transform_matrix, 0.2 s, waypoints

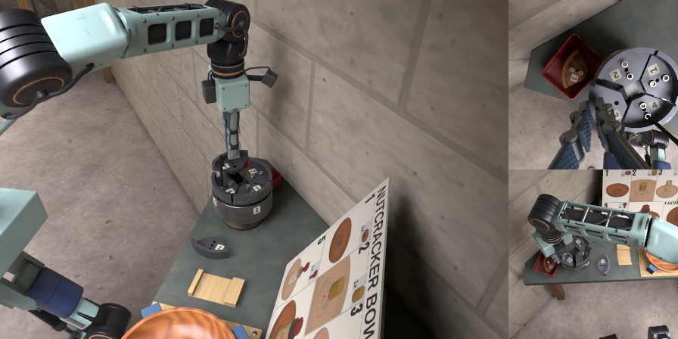R 494 309 139, 0 1 -100, 44 -90 -1, 8. Base. Camera 670 -415 674, -14 77 -62, 99 16 -1
matrix: 0.897 0.442 -0.005 0.494 0.442 -0.897 0.008 0.309 -0.001 -0.010 -1.000 0.139; gripper: 0.008
base: 0.000 0.000 0.000

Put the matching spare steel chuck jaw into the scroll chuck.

matrix: 0.897 0.443 -0.003 0.494 0.443 -0.897 0.005 0.309 -0.001 -0.006 -1.000 0.139; gripper: 0.000
